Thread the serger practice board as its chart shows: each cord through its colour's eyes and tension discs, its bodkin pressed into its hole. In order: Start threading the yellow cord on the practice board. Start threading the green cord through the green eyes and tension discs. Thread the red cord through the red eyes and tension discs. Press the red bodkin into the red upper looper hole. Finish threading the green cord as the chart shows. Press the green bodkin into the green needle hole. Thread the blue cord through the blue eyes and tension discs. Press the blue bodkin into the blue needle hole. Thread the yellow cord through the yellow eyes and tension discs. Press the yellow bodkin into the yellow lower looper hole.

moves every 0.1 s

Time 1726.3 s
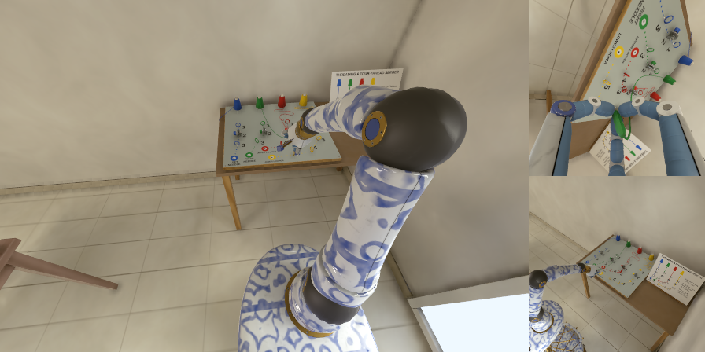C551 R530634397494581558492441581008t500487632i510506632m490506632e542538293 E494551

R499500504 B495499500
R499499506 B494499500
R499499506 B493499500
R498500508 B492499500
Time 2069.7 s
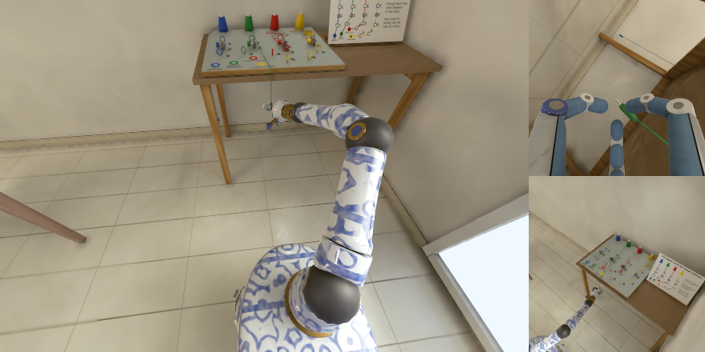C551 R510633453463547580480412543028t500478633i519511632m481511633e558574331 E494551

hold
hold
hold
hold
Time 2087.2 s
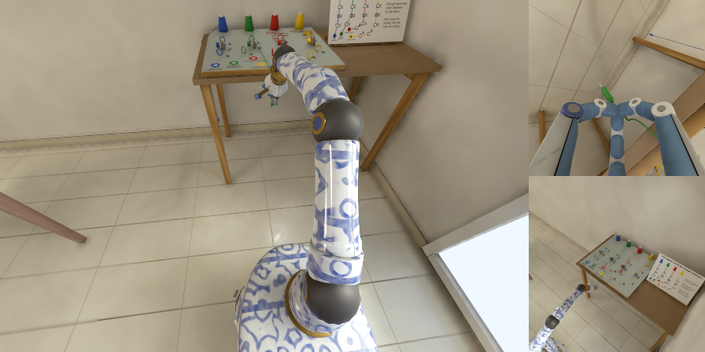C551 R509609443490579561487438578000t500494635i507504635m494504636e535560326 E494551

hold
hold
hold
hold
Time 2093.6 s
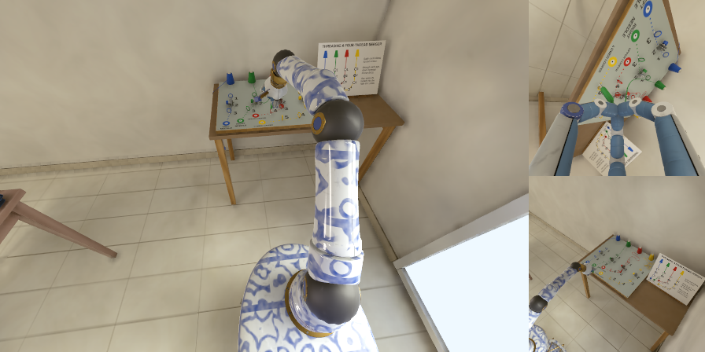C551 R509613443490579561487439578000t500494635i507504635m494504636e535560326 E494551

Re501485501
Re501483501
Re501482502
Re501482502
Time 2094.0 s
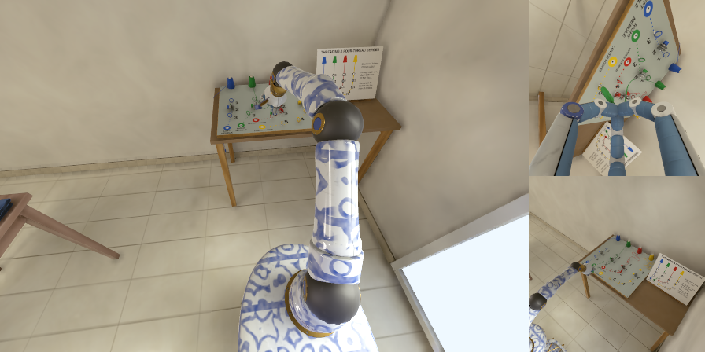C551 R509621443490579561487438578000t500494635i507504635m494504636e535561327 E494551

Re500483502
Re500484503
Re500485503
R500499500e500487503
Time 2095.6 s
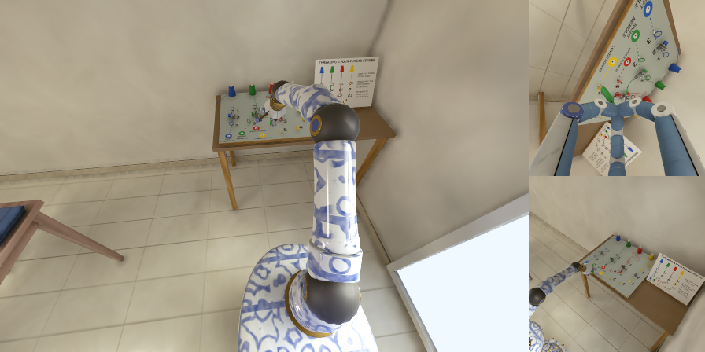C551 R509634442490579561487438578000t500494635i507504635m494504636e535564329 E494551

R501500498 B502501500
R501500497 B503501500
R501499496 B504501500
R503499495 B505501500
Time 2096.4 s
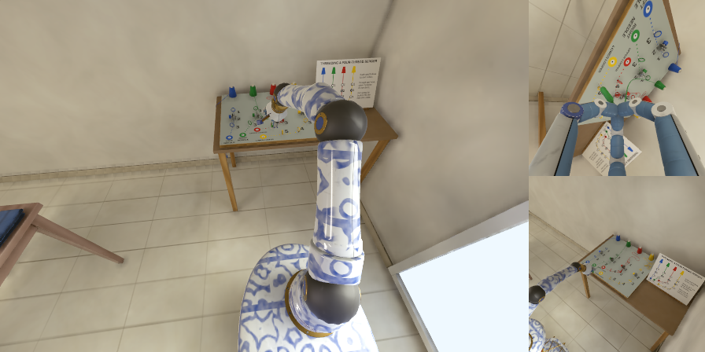C551 R511635438490579561487438578000t500494635i507504635m494504636e537560325 E494551

R504499490 B510502500
R504500490 B511503500
R505500489 B511503500
R504499489 B512503500
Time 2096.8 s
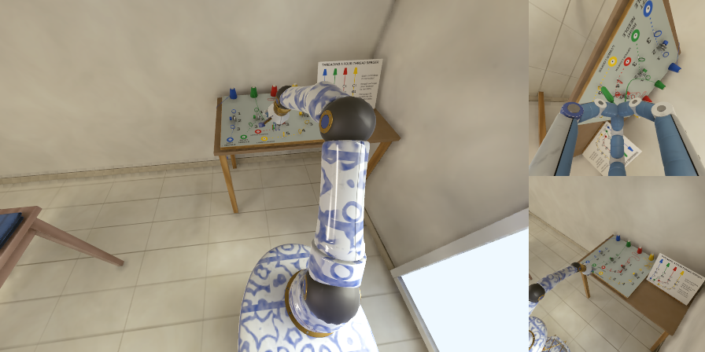C551 R513634434490579561487438578000t500494635i507504635m494504636e538556322 E494551

R505499487 B513503500
R505500487 B514504499
R505500486 B514504499
R506500486 B515504500
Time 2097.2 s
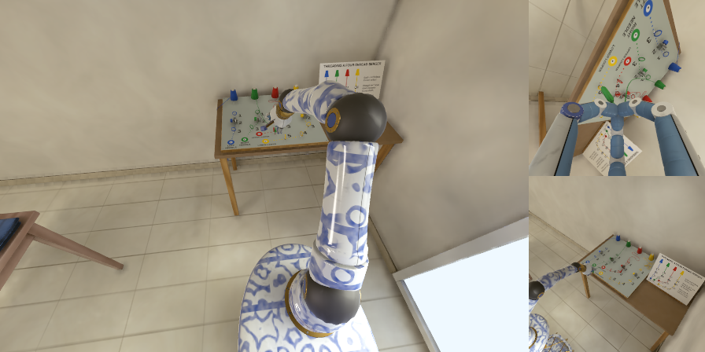C551 R515634428490579561487438578000t500494635i507504635m494504636e539552317 E494551

R506500486 B515504500
R505500486 B516504500
R506499484 B516504500
R507499484 B516504500
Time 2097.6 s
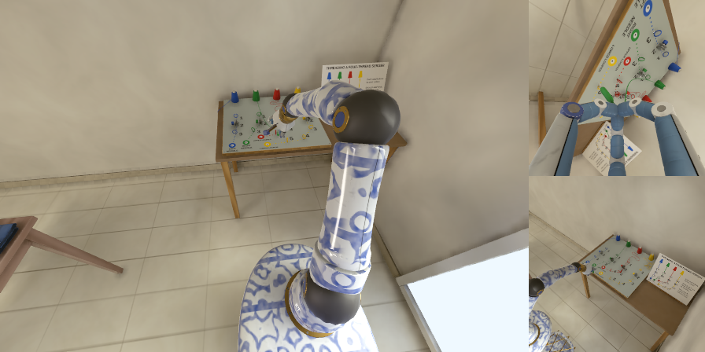C551 R518634421490579561487438578000t500494635i507504635m494504636e540548312 E494551

R506500484 B516504500
R506500485 B517504500
R507500485 B517504500
R506500485 B516504500
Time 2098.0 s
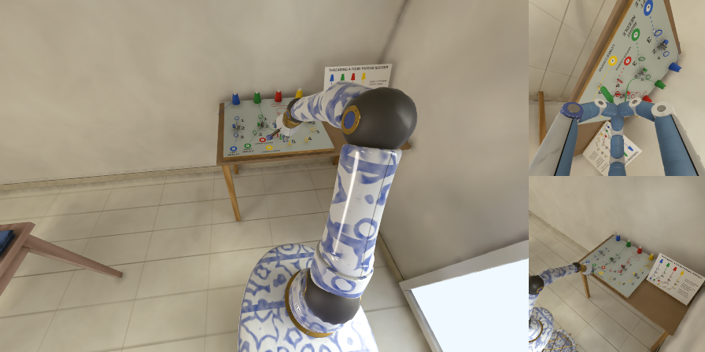C551 R520634414490579561487438578000t500494635i507504635m494504636e541545307 E494551

R506499484 B516504500
R506500484 B516505499
R506500485 B516505499
R505500485 B516504500
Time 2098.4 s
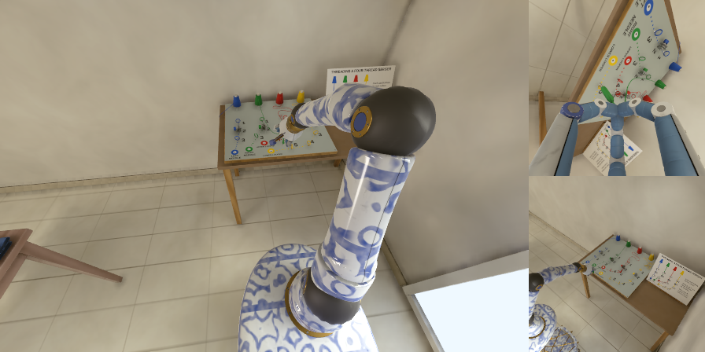C551 R523634407490579561487438578000t500494635i507504635m494504636e542542301 E494551

R506500485 B516503500
R506500486 B515504500
R506500486 B514504500
R505499487 B514504500
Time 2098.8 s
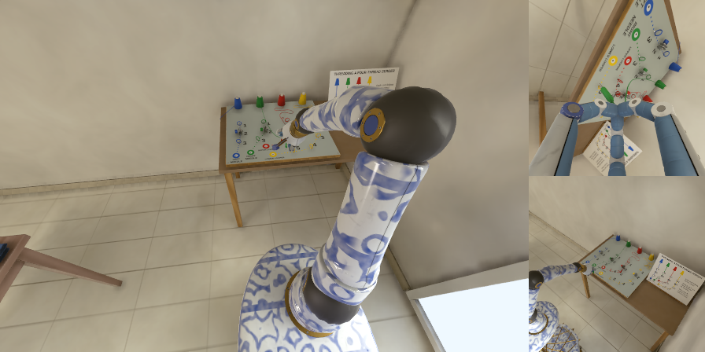C551 R525634401490579561487438578000t500494635i507504635m494504636e543540296 E494551

R506500488 B513503500
R505500489 B513503500
R504499488 B512503500
R504500489 B511503500
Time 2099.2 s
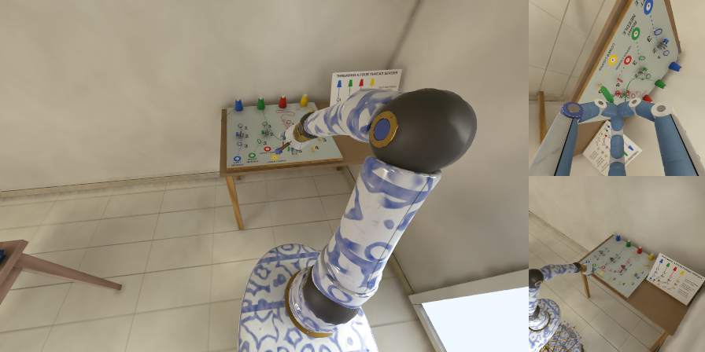C551 R527634396490579561487438578000t500494635i507504635m494504636e544538292 E494551

R504500490 B510503500
R504500491 B510503500
R503500492 B509502500
R503500493 B508502500
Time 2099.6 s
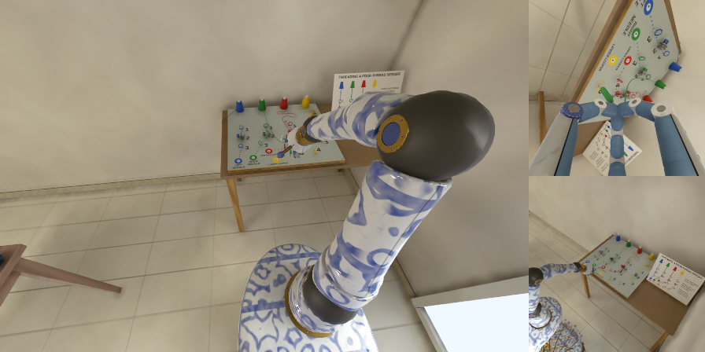C551 R529634391490579561487439578000t500494635i507504635m494504636e545537288 E494551

R503499494 B507502500
R502499495 B506501500
R502500495 B504501500
R502500496 B503501500
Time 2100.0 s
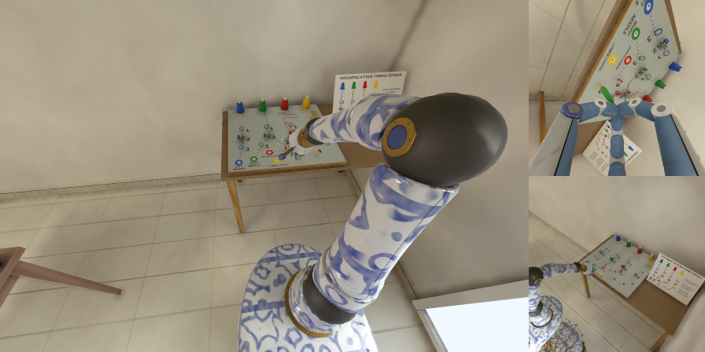C551 R530634389490579561487439578000t500494635i507504635m494504636e545536286 E494551

R500500497 B503501500
hold
hold
hold
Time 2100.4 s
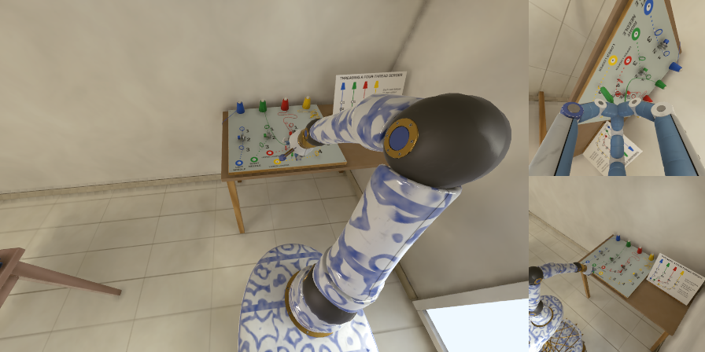C551 R530634388490579561487439578000t500494635i507504635m494504636e545536286 E494551

hold
hold
hold
hold
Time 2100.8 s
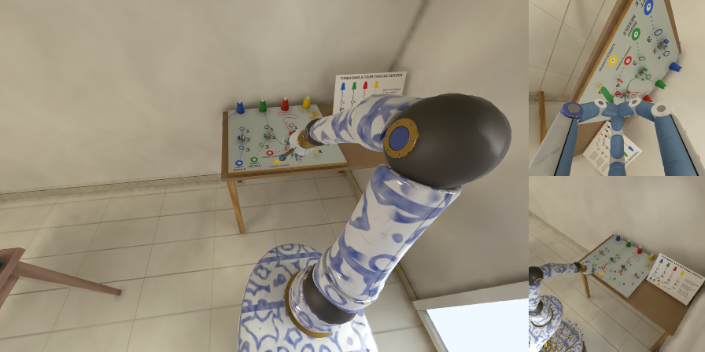C551 R530634388490579561487439578000t500494635i507504635m494504636e545536286 E494551

hold
hold
hold
R496497505
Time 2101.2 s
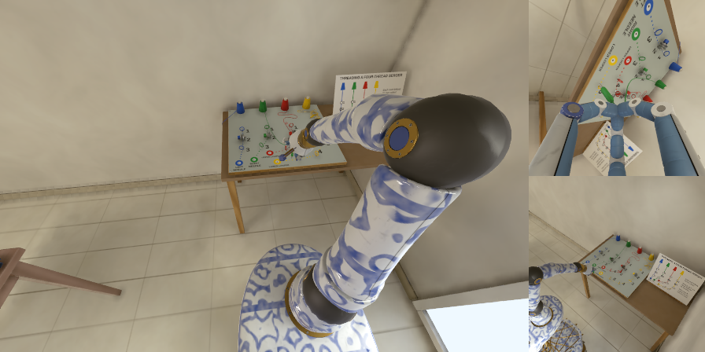C551 R530634388490579561487439578000t500494635i507504635m494504636e545536286 E494551

R492493510
R489489513
R487485514499501500500
R486483514
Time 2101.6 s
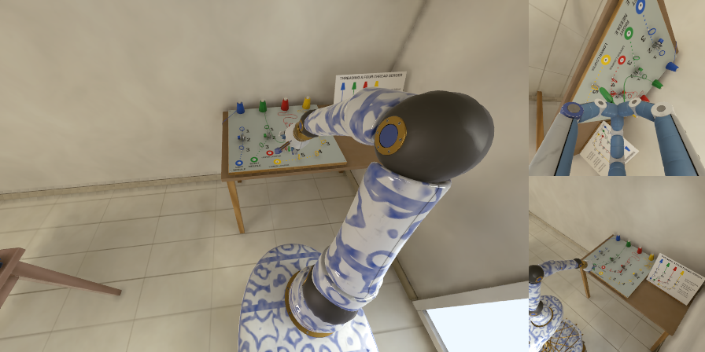C551 R526630394490579560487439578000t500494635i507504635m494504636e543537288 E494551

R485482513
R485481512499500500500
R485480512499501500500
R486480512
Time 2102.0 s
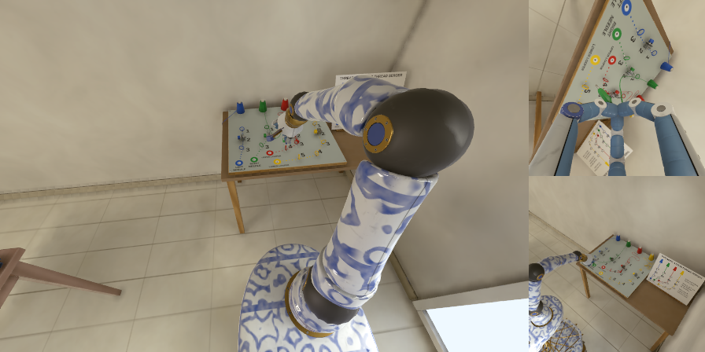C551 R519622399491580559488440579000t500494635i507504635m494504636e540537290 E494551

R486480511499501500500
R485480510
R485480510
R486480510499501500500
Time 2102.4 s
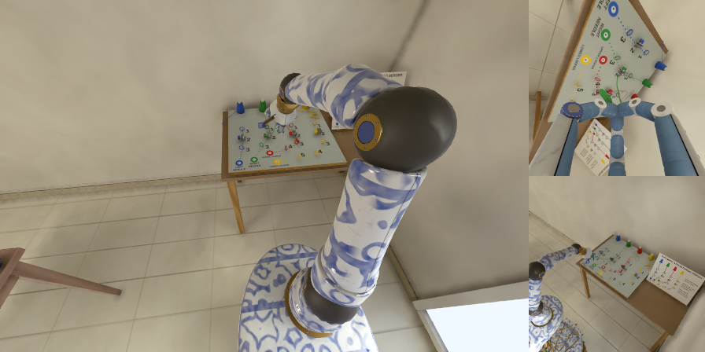C551 R513613404492581558489441580000t500494635i507504635m494504636e538538293 E494551

R486479510
R486479510499501500500
R486480509
R486479509499500500500
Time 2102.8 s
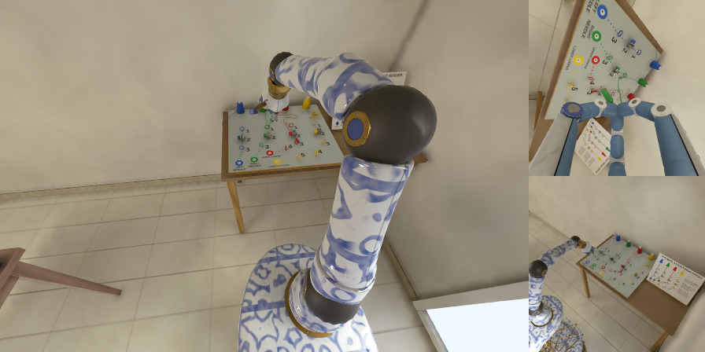C551 R507604408493582557490443582000t500494635i507504635m494504636e536539297 E494551

R486479509499501500500
R486479509
R486479509499501500500
R486479508
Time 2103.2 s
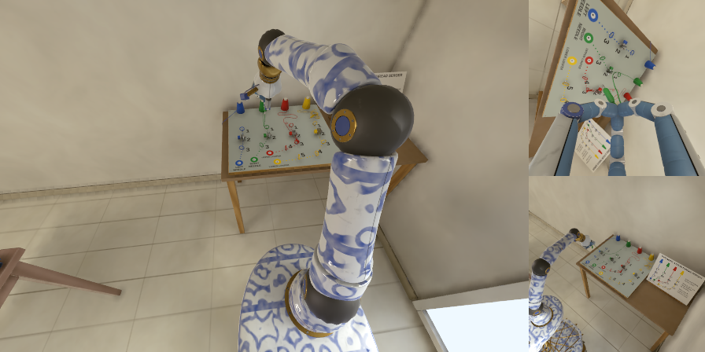C551 R501595412494583555491445583000t500494635i507504635m494504636e534542302 E494551

R487480508499501500500
R489483507
R492487505
R496493503
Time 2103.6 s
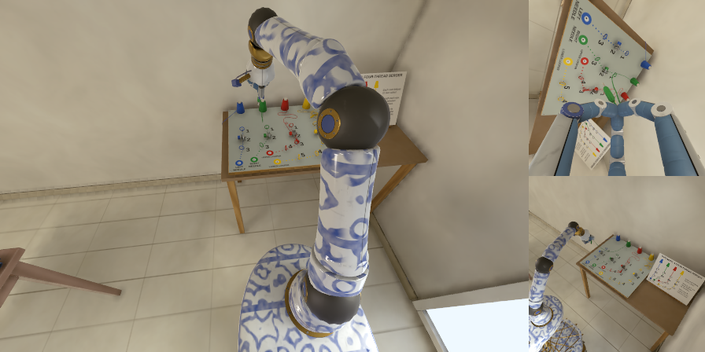C551 R496587415494584554492446584000t500494635i507504635m494504636e531545307 E494551

R498498501
hold
hold
hold
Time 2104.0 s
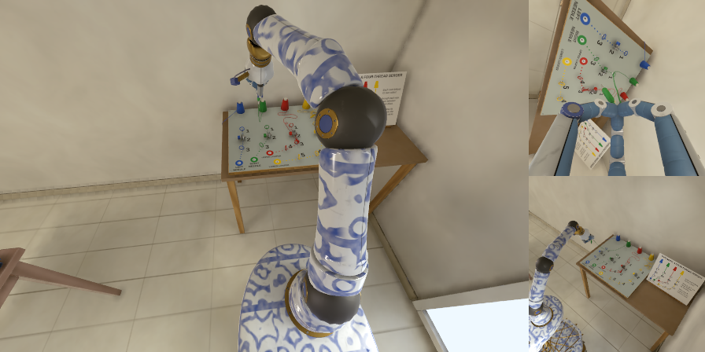C551 R495587416494584554492445583000t500494635i507504635m494504636e531545307 E494551

hold
hold
B503500500
B508501500
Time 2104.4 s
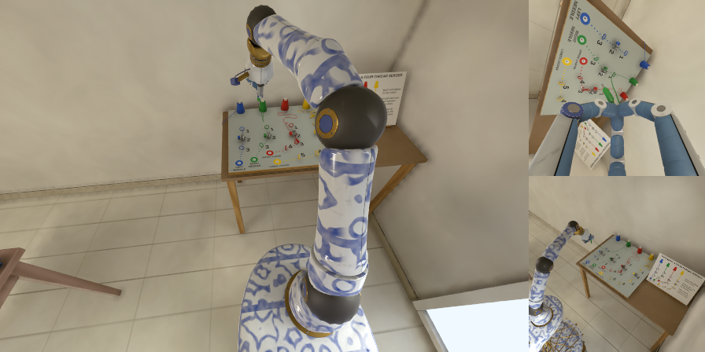C551 R495587416494584555492445583000t500494635i507504635m494504636e531545308 E494551

B513502500
B517502500
B521502500
B526502499
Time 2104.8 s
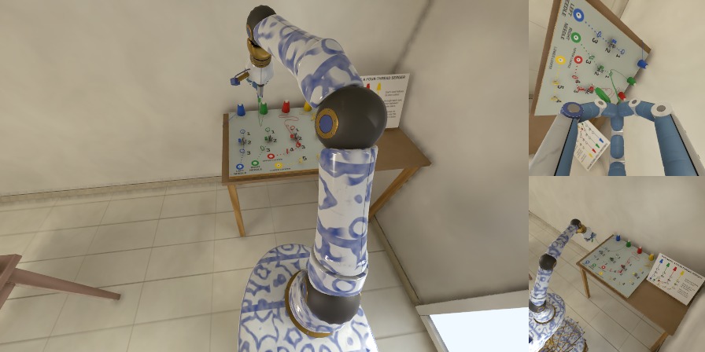C551 R495587416494584555492445583000t500494635i507504635m494504636e530545308 E494551

B531503499
B534504500
B537504500
B540504499
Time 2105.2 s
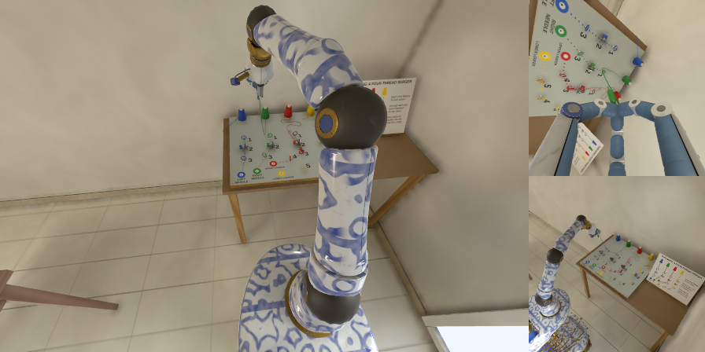C551 R495587416494584554492445583000t500494635i507504635m494504636e531545308 E494551

B542504499
B543504500
B544504500
B545505499
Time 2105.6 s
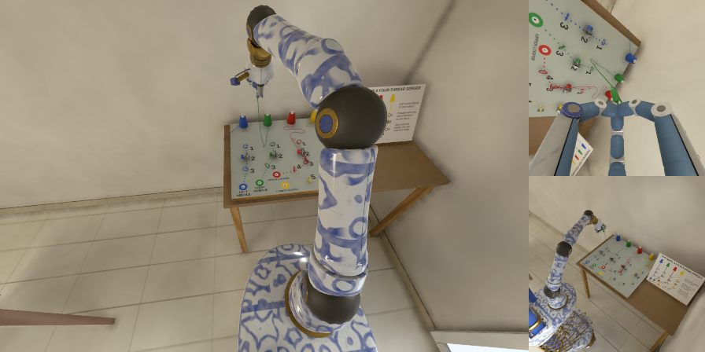C551 R495587416494584554492445583000t500494635i507504635m494504636e531545307 E494551

B545505499
B544504500
B543504500
B541504499
